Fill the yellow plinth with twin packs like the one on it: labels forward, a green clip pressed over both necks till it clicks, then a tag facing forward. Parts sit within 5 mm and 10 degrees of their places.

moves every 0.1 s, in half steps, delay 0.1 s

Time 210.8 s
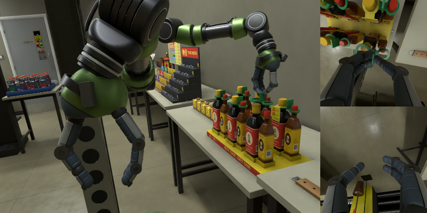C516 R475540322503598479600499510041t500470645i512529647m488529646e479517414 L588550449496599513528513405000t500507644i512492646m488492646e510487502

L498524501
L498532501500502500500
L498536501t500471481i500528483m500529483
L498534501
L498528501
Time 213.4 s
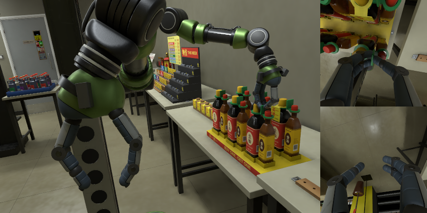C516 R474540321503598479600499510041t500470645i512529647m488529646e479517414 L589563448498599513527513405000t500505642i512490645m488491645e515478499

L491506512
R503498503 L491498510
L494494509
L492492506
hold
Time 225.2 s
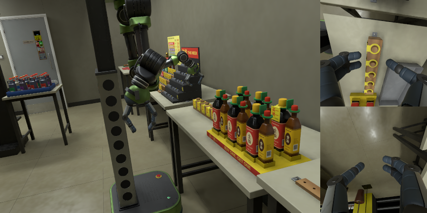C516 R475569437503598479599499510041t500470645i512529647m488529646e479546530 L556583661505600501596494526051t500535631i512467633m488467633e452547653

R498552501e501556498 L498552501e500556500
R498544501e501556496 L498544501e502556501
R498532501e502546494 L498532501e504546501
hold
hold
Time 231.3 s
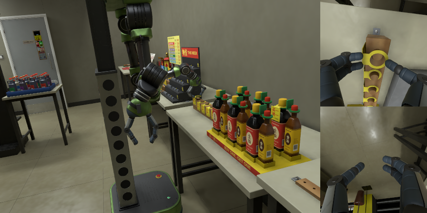C516 R475580437503598479599499510041t500470645i512529647m488529646e479558529 L558603656504600501597495525044t500532629i512471630m488471630e452559653

L489448416
L495440381497500503500
L501434355
L510430339
L514430332
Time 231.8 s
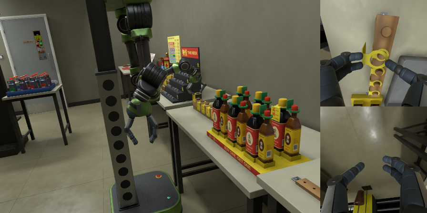C516 R475580437503598479599499510041t500470645i512529647m488529646e479558529 L556593639503600501597497525044t500532629i512471630m488471630e455559651

L516430330499500502500
L515430328
L515430328499500504500
L515430328
L516430330497500503500
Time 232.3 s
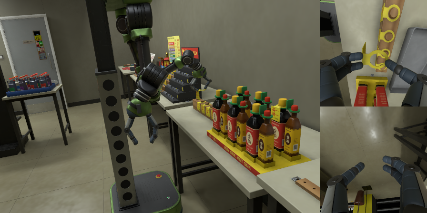C516 R475580437503598479599499510041t500470645i512529647m488529646e479558530 L558580605502600501597498525044t500532629i512471630m488471630e470556640

L516428330
L516428330
L514428330498500501500
L514428330
L516432330
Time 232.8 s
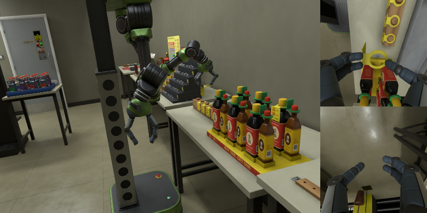C516 R475580437503598479599499510041t500470645i512529647m488529646e479558530 L560566571500600500597499525044t500532629i512471630m488471630e484545619

L521442336
L526456348499498498500
L528472381
L524488417499498496500
L516498455
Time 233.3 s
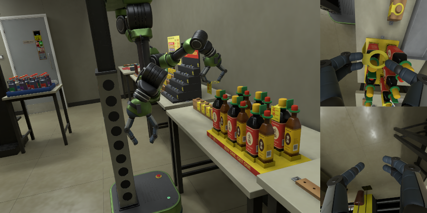C516 R475580437503598479599499510041t500470645i512529647m488529646e479558530 L564555537500600501597500526044t500532629i512471630m488471630e494523595

L507500481
hold
hold
hold
hold
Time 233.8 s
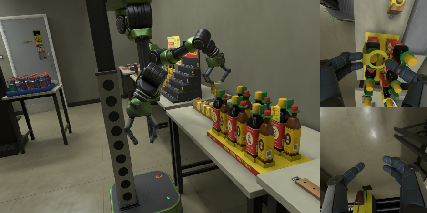C516 R475580437503598479599499510041t500470645i512529647m488529646e479558530 L566555533502600500597498526044t500532629i512471630m488471630e495520593

L489504489499500502500
L483512477
L489522470499502502500
L502528476500502500500i500504499
L509522484501502498500
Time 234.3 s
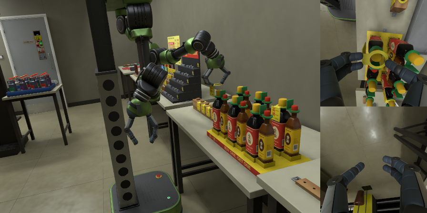C516 R475580437503598479599499510041t500470645i512529647m488529646e479558530 L565558529500600500597499525044t500532629i512471630m488471630e495518591

L506512493
hold
hold
hold
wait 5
L495506503
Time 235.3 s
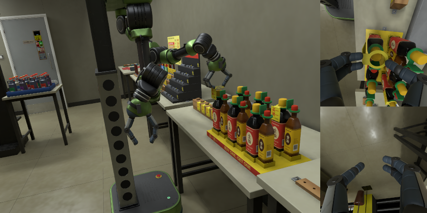C516 R475580437503598479599499510041t500470645i512529647m488529646e479558530 L566560528501600500597499525044t500532629i512471630m488471630e495517591

L493514502499500498500
L493528502
L496534501
L496538501501502498500
L498538501
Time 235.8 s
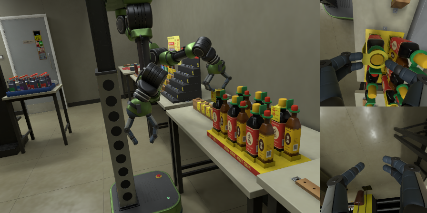C516 R475580437503598479599499510041t500470645i512529647m488529646e479558530 L565565528502600500597498525044t500532629i512471630m488471630e494519591

L498534501
L498528501
hold
L496508501
hold
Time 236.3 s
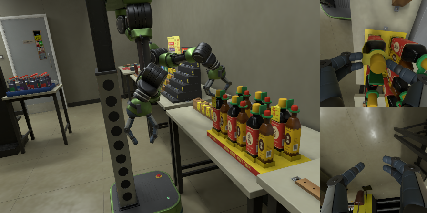C516 R475580437503598479599499510041t500470645i512529647m488529646e479558530 L566571528503600500597497524044t500532629i512471630m488471630e494520592

hold
hold
Lt500498500i500502499m500501500
L497494503t500499500i500501500m500501500
L497482503t500502501i500498500m500498500
L497466503t500503503i500497501m500497500
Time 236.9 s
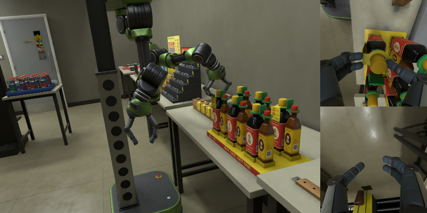C516 R475580437503598479599499510041t500470645i512529647m488529646e479558530 L565571528503600500597497524045t500533630i512471630m488471631e494520592

L498448501
L497436505t500501501i500497502m500497502
L494440521
L492456545
L490488584
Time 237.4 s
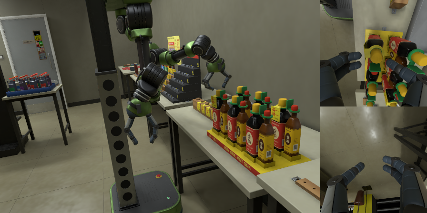C516 R475580437503598479599499510041t500470645i512529647m488529646e479558530 L565561529503600500597497524051t500535632i512467632m488467632e494519592

L489516619
L488540646
R498498501 L486552660
L485560664
L487562666502498499500
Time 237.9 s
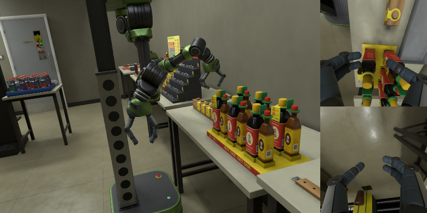C516 R475580437503598479599499510041t500470645i512529647m488529646e479558530 L565566554503600500597497524051t500535632i512467632m488467633e490535607

L487564666
L487564666
L486564668
L486564668
L486564668
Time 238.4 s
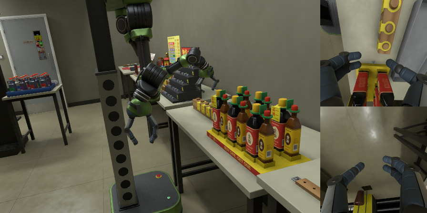C516 R475580437503598479599499510041t500470645i512529647m488529646e479558530 L564579587503600500597497525051t500535632i512467632m488467633e480550628

L487564666
L487562666501500498500
L487562664
L487560658
L488556646502498499500
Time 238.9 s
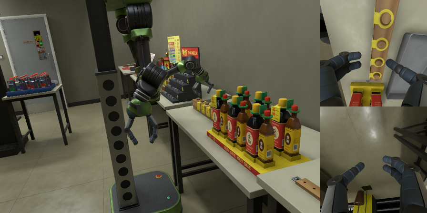C516 R475580437503598479599499510041t500470645i512529647m488529646e479558529 L563591620504600500597496525051t500535632i512467632m488467633e467557644

L490544615
L492532583
L493518548
hold
hold
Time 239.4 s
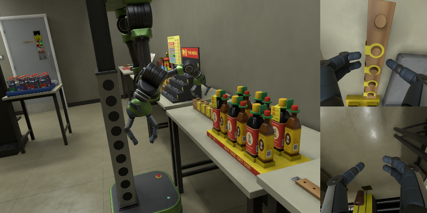C516 R475580437503598479599499510041t500470645i512529647m488529646e479558529 L563599639504600501597496525051t500535632i512467632m488467633e460559650

hold
hold
L499516502
L499534502501502498500
L499548502
L499552502
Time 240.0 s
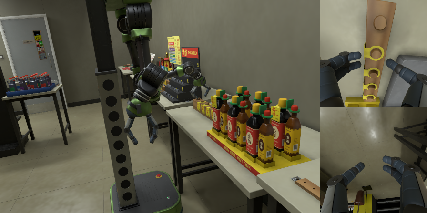C516 R475580437503598479599499510041t500470645i512529647m488529646e479558529 L563602639504600502597495525051t500535632i512467632m488467633e459559650

L498548501
L498538501
L498522501
L498510501
hold
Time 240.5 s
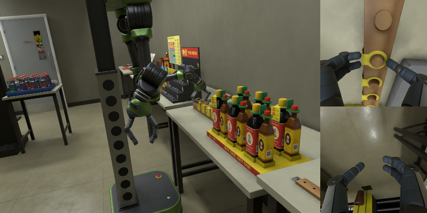C516 R475580437503598479599499510041t500470645i512529647m488529646e479558529 L563610640505600502597495524051t500535632i512467632m488467633e458559650

hold
L498502501t500496498i500504498m500504498
L498504501t500495498i500505498m500505498
Lt500495498
Lt500501500i500501500m500501500
Lt500499499i500501499m500502499
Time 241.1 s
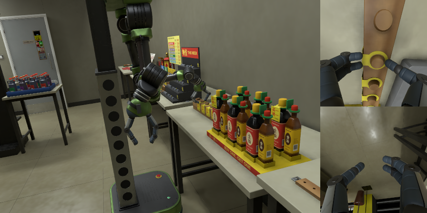C516 R475580437503598479599499510041t500470645i512529647m488529646e479558529 L563611640505600502597495525045t500532630i512470631m488470631e458559650

Lt500497499i500503499m500503499
L499502502i500502499
Lt500496499i500503500
Li500502500
hold
L498500501
L498498501
L498492501
L498484501
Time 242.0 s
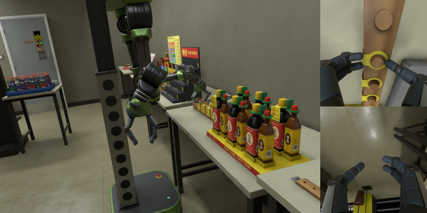C516 R475580437503598479599499510041t500470645i512529647m488529646e479558529 L563611640505600502597495525044t500532630i512471630m488471630e458559650

L498476501
L498470501
L498468499
L497468497
L492464490
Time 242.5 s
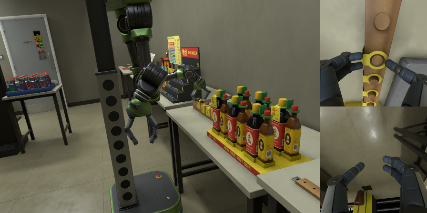C516 R475580437503598479599499510041t500470645i512529647m488529646e479558529 L563607639505600502597495525044t500532630i512471630m488471630e458559650

L488462482499500502500
L487452463497500503500
L485442438497500505500
L497428410
L515418384499500504500
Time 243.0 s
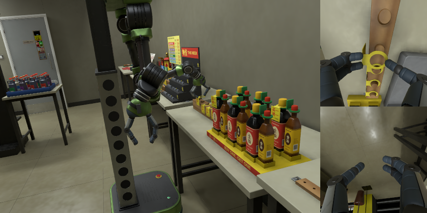C516 R475580437503598479599499510041t500470645i512529647m488529646e479558529 L561598634504600501597496525044t500532630i512471630m488471630e459559650

L536410367
L552406359499498502500
L561404357
L567404358
L567404358
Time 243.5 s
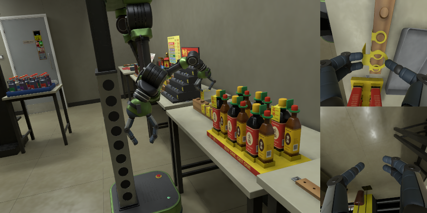C516 R475580437503598479599499510041t500470645i512529647m488529646e479558529 L567581609502600501597498525044t500532630i512471630m488471630e475554639

L569404359
L566406362500498500500
L564410368
L553422388
L539440415
